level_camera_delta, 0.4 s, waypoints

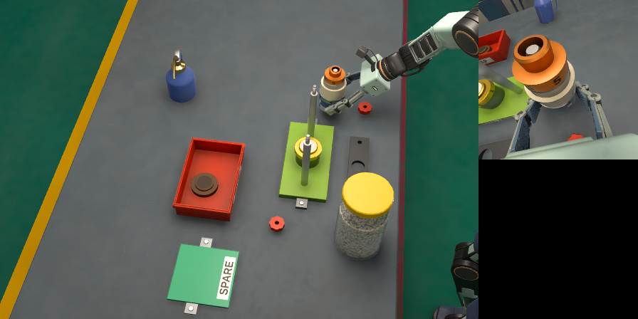R 222 1359 1214, -69 71 11, 17 1 99, 74. Camera 1416, -3 80 59, 100 4 0

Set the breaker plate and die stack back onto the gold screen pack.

R503427354500500501491
